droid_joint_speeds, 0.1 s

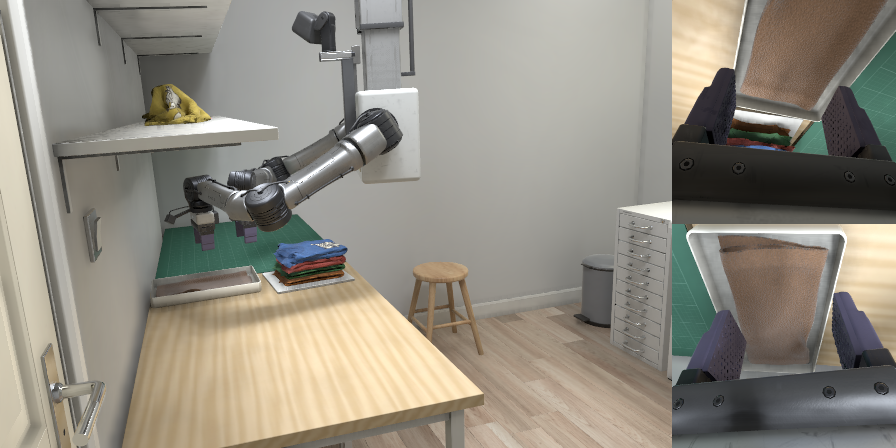R joints 65 7 -81 92 63 -99 57, 462 58 174, 3 -5 -100, -42 91 -6, 73. L joints 60 24 -64 83 62 -94 -104, 584 115 174, 3 -6 -100, 42 -91 7, 73. Torso joints 405. Base. Camera 209 1783 576, -2 -98 -22, -100 3 -6

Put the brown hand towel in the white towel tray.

[0.00, 0.22, 0.08, 0.36, 0.13, -0.01, -0.16, 0.20, 0.02, 0.00, 0.00, 0.24, -0.02, -0.24, 0.44, 0.20, 0.000, 0.000, 0.000, 0.00]
